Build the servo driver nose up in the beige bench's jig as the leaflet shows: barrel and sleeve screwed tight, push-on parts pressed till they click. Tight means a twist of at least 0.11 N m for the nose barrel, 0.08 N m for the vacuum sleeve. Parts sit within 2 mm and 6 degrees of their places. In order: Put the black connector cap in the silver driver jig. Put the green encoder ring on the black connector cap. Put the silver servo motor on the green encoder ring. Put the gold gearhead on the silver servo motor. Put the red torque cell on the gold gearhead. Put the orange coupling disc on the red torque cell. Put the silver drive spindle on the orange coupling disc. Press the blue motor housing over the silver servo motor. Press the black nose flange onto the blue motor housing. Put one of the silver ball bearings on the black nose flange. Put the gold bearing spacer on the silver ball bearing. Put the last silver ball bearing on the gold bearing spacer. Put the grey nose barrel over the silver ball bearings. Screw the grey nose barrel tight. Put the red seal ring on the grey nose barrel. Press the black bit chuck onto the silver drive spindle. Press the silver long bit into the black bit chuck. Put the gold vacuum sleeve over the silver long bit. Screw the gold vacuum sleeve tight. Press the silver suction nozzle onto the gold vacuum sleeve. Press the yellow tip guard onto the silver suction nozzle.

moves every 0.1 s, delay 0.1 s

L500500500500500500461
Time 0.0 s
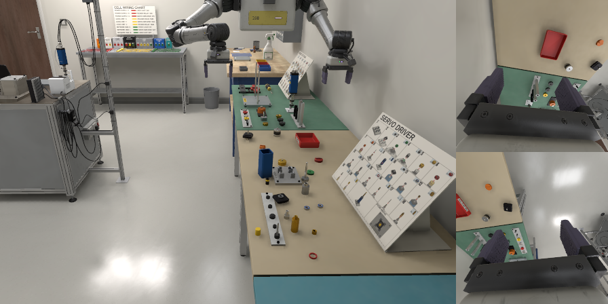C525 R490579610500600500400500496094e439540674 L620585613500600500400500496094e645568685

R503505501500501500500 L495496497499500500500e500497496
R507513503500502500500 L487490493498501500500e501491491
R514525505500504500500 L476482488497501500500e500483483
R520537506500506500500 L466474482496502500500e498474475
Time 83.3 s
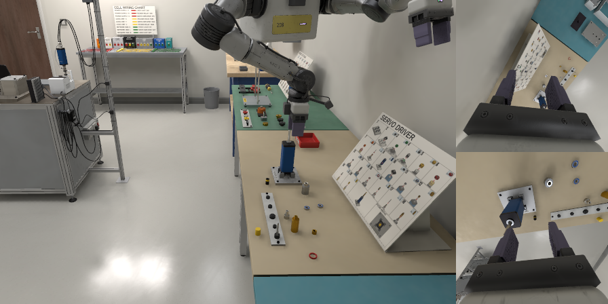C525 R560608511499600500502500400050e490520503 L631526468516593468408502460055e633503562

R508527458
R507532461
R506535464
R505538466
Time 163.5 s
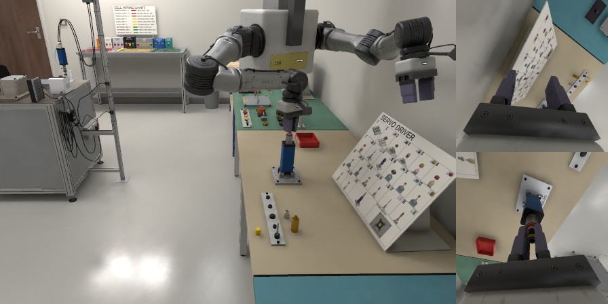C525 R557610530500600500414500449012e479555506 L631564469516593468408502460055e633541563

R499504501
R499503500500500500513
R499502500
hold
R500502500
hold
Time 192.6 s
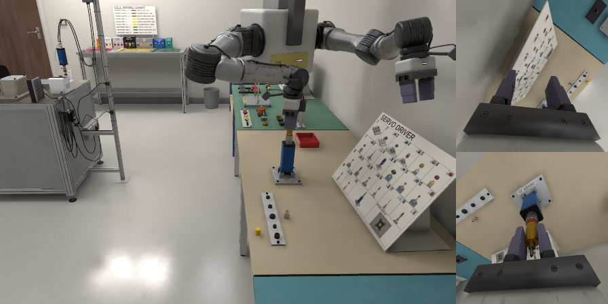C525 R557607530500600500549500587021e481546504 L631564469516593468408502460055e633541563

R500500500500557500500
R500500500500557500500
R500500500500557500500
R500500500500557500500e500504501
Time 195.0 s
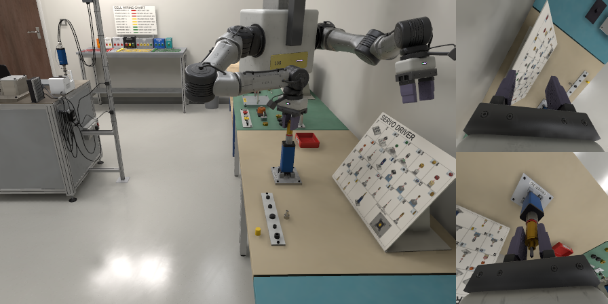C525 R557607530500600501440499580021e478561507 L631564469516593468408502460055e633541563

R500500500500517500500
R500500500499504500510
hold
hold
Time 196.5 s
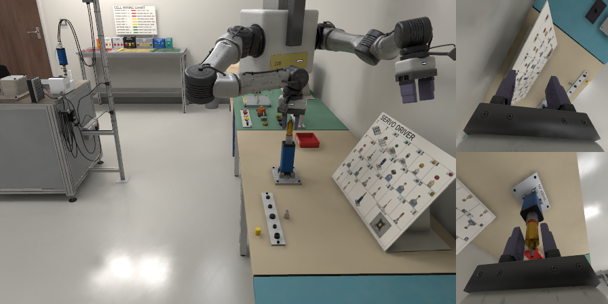C525 R557607530500600500400500507031e478562507 L631564469516593468408502460055e633541563

R500499500500443501500
R500499500500442500500
R500500500501443500500
R500500500500443500500
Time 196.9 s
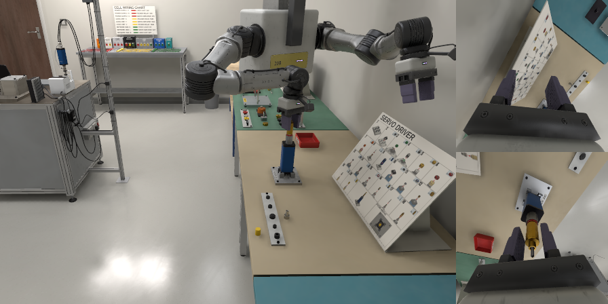C525 R557607530500600500431500428031e479559507 L631564469516593468408502460055e633541563

R500500500500443500500e501492498
R500500500500443500500
R500500499500443500500
R500500500500443500500
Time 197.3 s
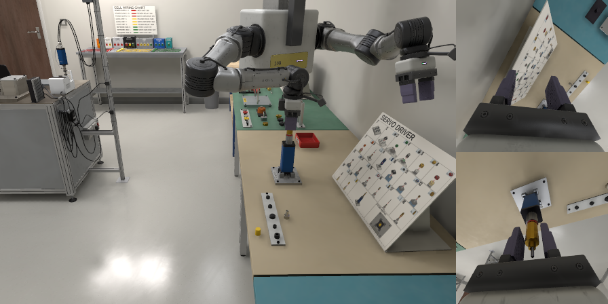C525 R557607530500600500510500401031e479556506 L631564469516593468408502460055e633541563

R500500500500443500500e501491498
R500500500500442500500
R500500500500443500500
R500500500500443500500
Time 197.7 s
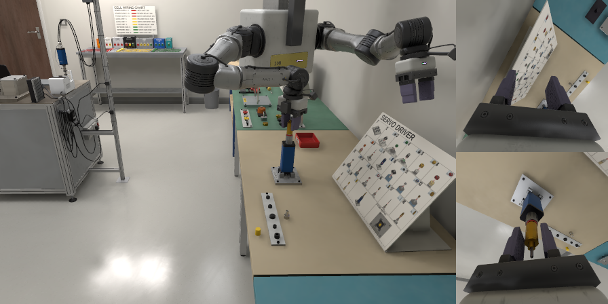C525 R557607530500600500583500444031e479553505 L631564469516593468408502460055e633541563

R500500500500443500500
R500500500500443500500
R500500500500443500500e500491498
R500500500500442500500
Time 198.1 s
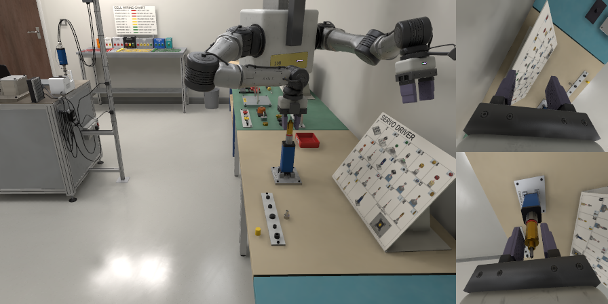C525 R557608530500600500596500526031e480550505 L631564469516593468408502460055e633541563

R500499500500442500500
R500500500500443500500
R500500500500443499500
R500500500500445500500e501494499
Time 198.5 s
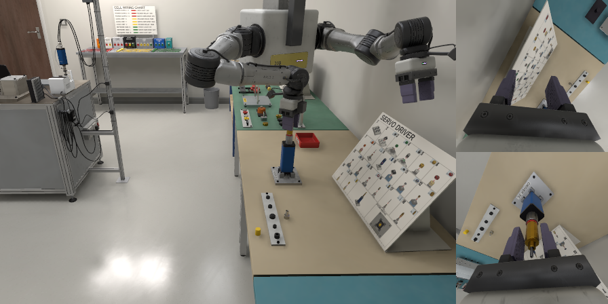C525 R557607530500600500542500591031e480548505 L631564469516593468408502460055e633541563

R500500500500456500500
R501499500500468500500
R500500500500473500500
R500500500500474500500e503487498
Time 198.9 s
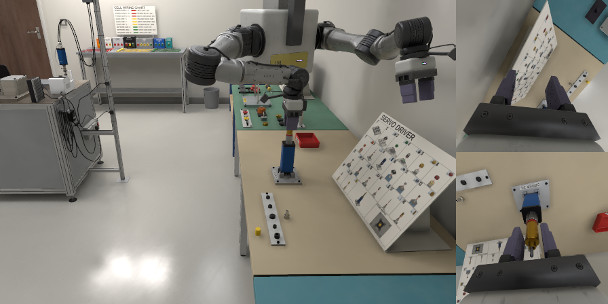C525 R557607530500600500486500599031e481547504 L631564469516593468408502460055e633541563

R500500500500482500500e504480497
R500499500500492500478
hold
hold
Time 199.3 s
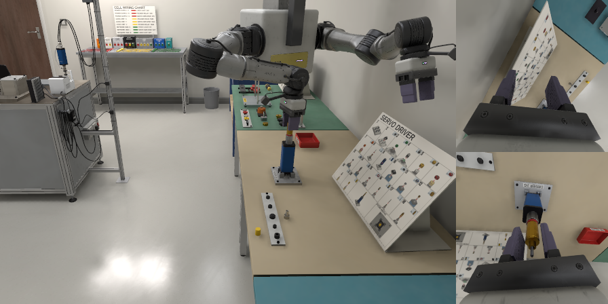C525 R557607530500600500470500595031e482542504 L631564469516593468408502460055e633541563

hold
hold
hold
hold
R500500500500515500500
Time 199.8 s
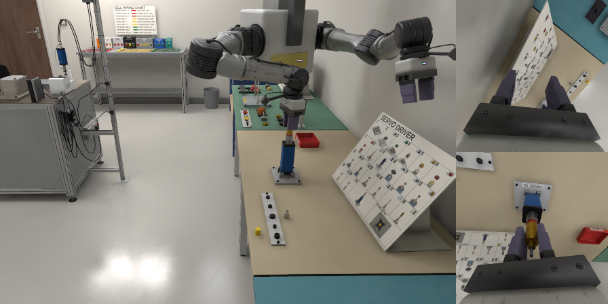C525 R557607530500600500470500595021e482542504 L631564469516593468408502460055e633541563

R500500500500539500500
R500500500500553500500
R500500500500557500500e498502500
R500500500500557500500
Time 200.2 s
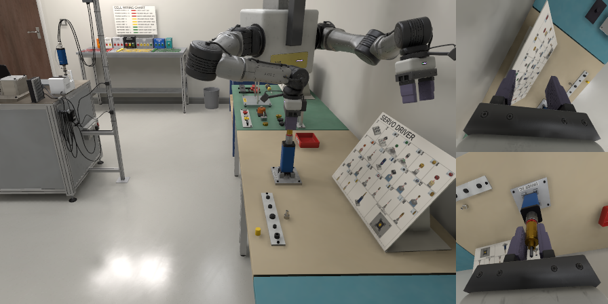C525 R557607530500600500529500596021e481544504 L631564469516593468408502460055e633541563

R500500500500557500500
R500500500500557500500
R500500500500558500500
R500500500500557500500
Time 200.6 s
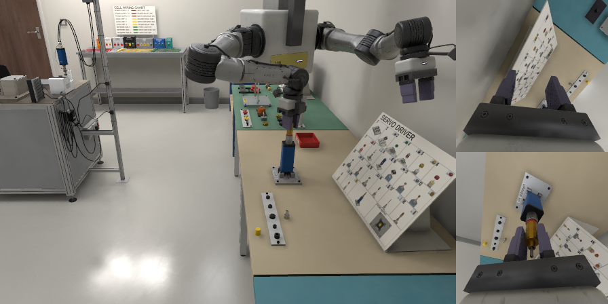C525 R557607530500600500592500540021e481547504 L631564469516593468408502460055e633541563

R500500500500557500500e499502500
R500500500500557500500
R500500500500557500500
R500500500500557500500
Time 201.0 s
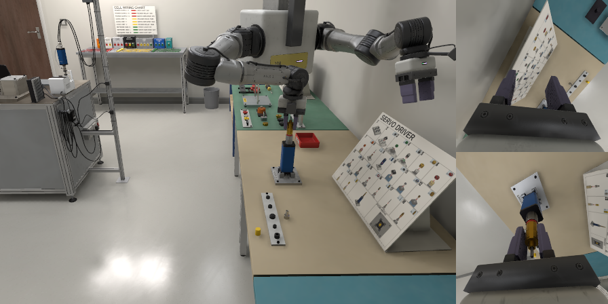C525 R557607530500600500594500465021e480548504 L631564469516593468408502460055e633541563

R501500500500557500500
R501500500500557500500e500503500
R500500500500558500500
R500500500500558500500
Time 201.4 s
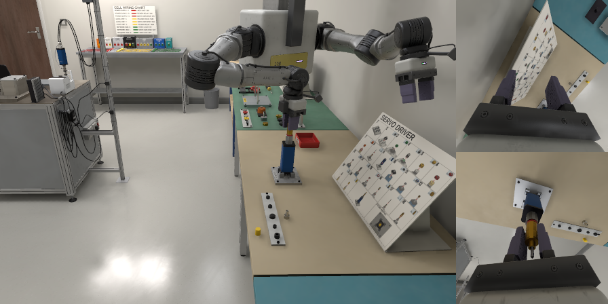C525 R557607530500600500524500403021e480551505 L631564469516593468408502460055e633541563

R501500500500557500500
R501500500500557500500
R501500500500557499500e498503501
R500500500500557499500
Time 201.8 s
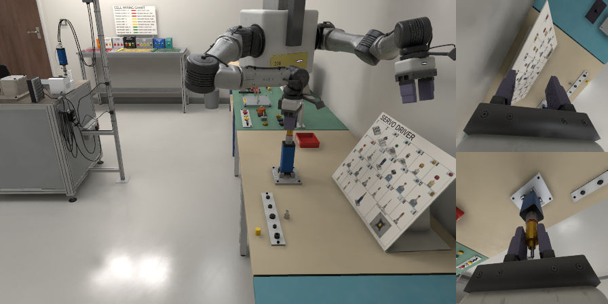C525 R557607530499600500441500419021e479554505 L631564469516593468408502460055e633541563

R500500500500557500500
R501500500500557500500
R500500500500557500500
R500500500500557500500e499504501
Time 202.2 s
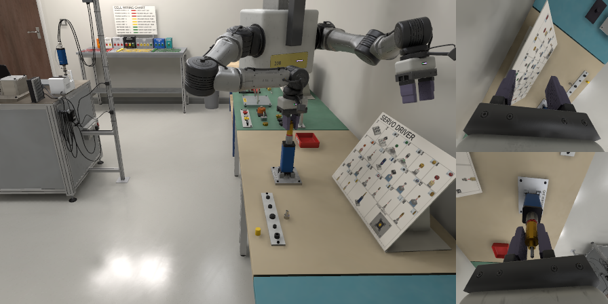C525 R557608530500600500400500493021e479557506 L631564469516593468408502460055e633541563

R500500500500557500500
R500500499500556500500
R500500500500556500500
R500500500500543500500
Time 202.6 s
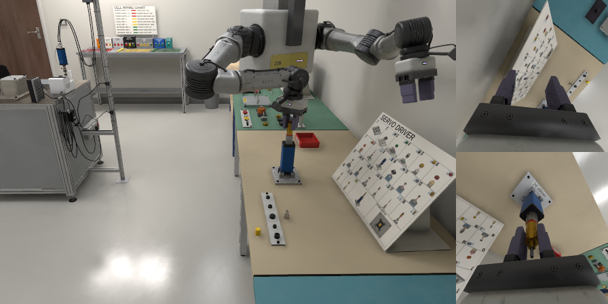C525 R557608530500600500429500571021e479560507 L631564469516593468408502460055e633541563

R500500500500520500500
R500500500500505500510
hold
hold
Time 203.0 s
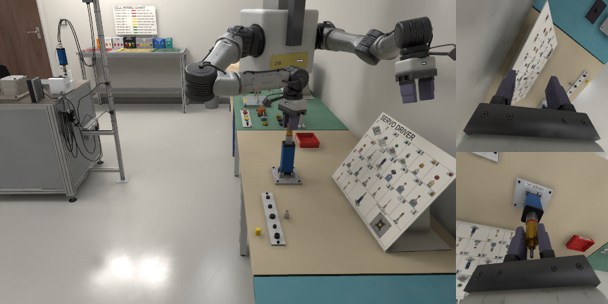C525 R557608530500600500453500588021e478560507 L631564469516593468408502460055e633541563

hold
hold
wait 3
R500500500500478500500
R500500500500457500500
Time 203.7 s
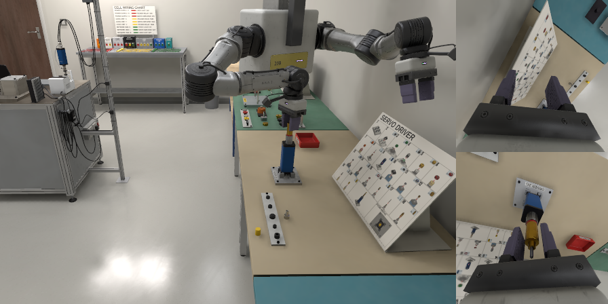C525 R557608530500600500449500586031e479560507 L631564469516593468408502460055e633541563

R500500500500450500500
R500500500500449500500
R500500500500449500500
R500500500500449500500
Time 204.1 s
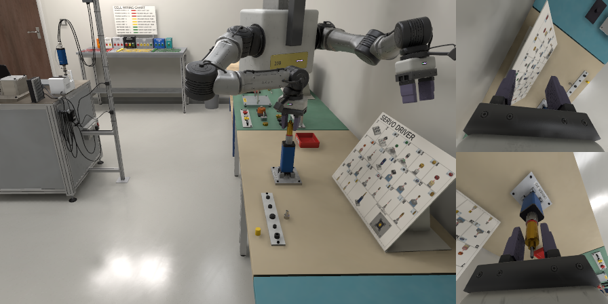C525 R557608530500600500404500527031e479559507 L631564469516593468408502460055e633541563

R500500500500449500500
R500500500500453500500e500492498
R500500500500471500500
R500500499500490500478
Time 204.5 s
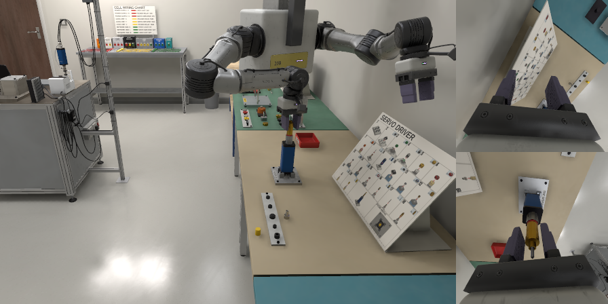C525 R557608530500600500409500458031e479556506 L631564469516593468408502460055e633541563

R500500500
hold
hold
hold
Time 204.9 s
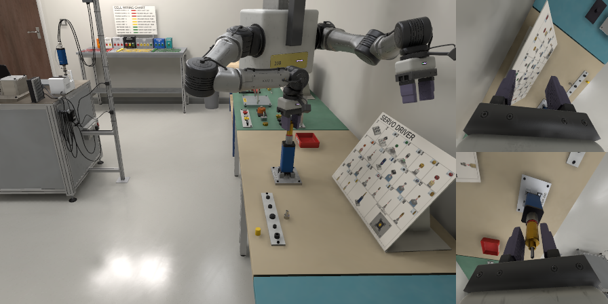C525 R557608530500600500411500454022e479556506 L631564469516593468408502460055e633541563

hold
R500500500500503500500
R500500500500518500500
R500500500500534500500
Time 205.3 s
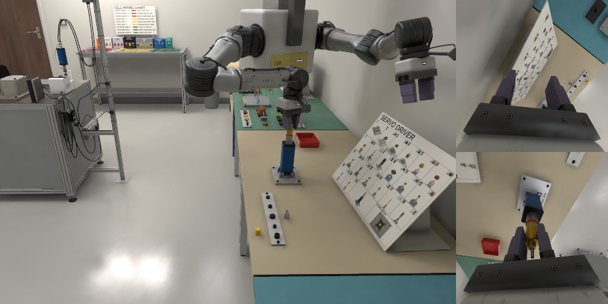C525 R557608530500600500409500459021e479557506 L631564469516593468408502460055e633541563

R500500500500542500500
R500500500500543500500
R500500500500543500500
R500500500500542500500e500503501
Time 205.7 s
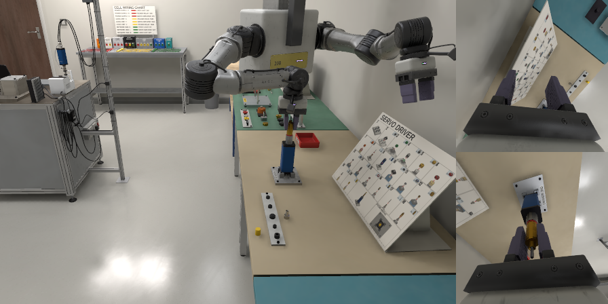C525 R557608530500600500401500512020e479559507 L631564469516593468408502460055e633541563

R500500500500538500500
R500500500500533500500
R500500500500531500500
R500500500500528500500
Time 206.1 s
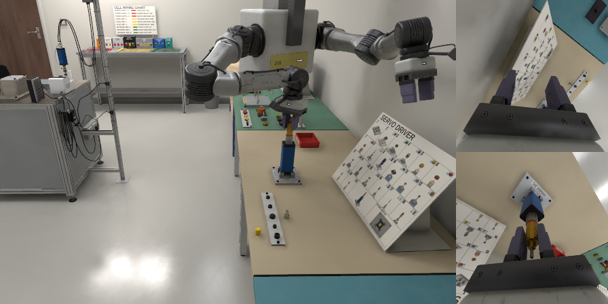C525 R557608530500600500427500568021e478561507 L631564469516593468408502460055e633541563

R500501500500517500500
R500501500500507500500
hold
hold
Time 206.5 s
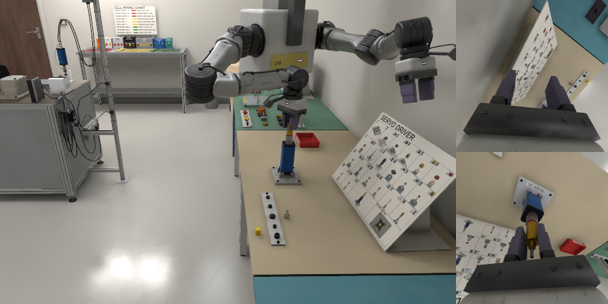C525 R557608530500600500442500582021e478562507 L631564469516593468408502460055e633541563

R501501500500500500510
hold
hold
hold
hold
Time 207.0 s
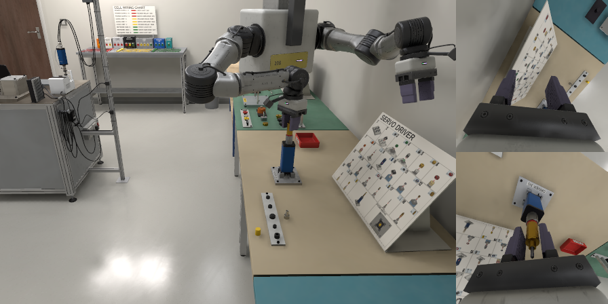C525 R557608530500600500443500582031e478562507 L631564469516593468408502460055e633541563

hold
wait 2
R500490500500499500500
R499479500500497500500e501487497
R499465498500494500500e499479495
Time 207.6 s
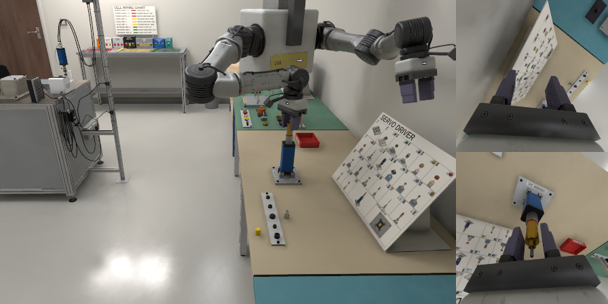C525 R557605530500600500442500581031e479559507 L631564469516593468408502460055e633541563

R496459494500492500500
R489477482500490500500
R481503471500489500500
R477522466500490500500
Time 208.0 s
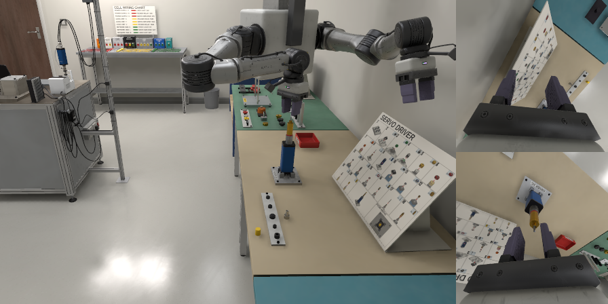C525 R554593524500600500431500573031e472553508 L631564469516593468408502460055e633541563

R477531466500491500500
R478534466500492500500
R479534466500492500500
R482535465500492500500
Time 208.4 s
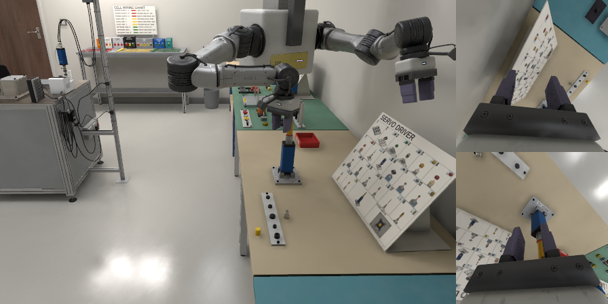C525 R544606509500600501422500563031e462555514 L631564469516593468408502460055e633541563

R486535464499492500500
R494535462499492500500
R502535462500492500500e515509493
R508535461500492500500
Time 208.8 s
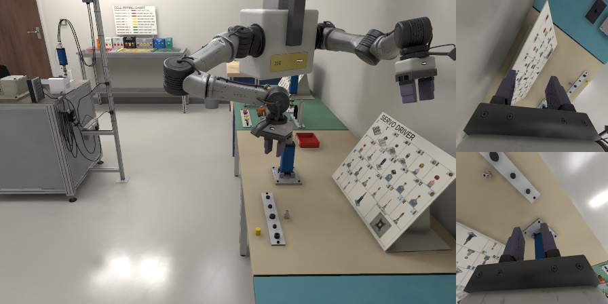C525 R539622493500600501415500553031e463559514 L631564469516593468408502460055e633541563

R511534461499492500500
R511534462499492500500
R512534463499492500500
R512532464499492500500
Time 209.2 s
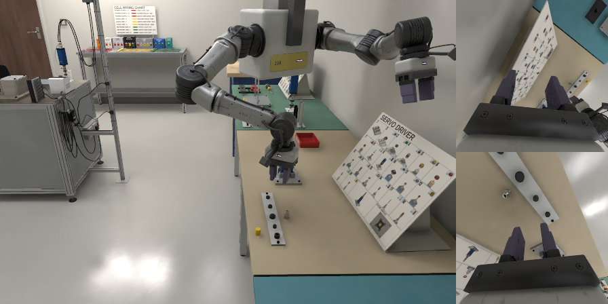C525 R543637476500600501409499542031e475566510 L631564469516593468408502460055e633541563

R511528469499493500500
R508520477499495500500
R505512486
R503505494500499500500
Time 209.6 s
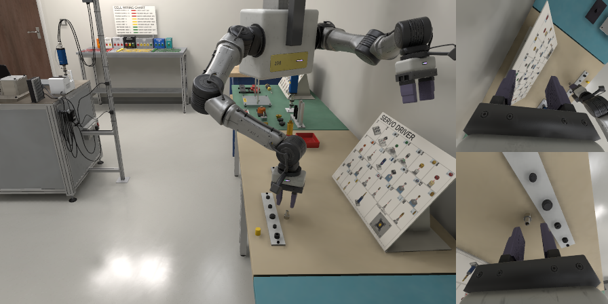C525 R547648464499600500406499533031e485572508 L631564469516593468408502460055e633541563

hold
hold
hold
hold
R500505500
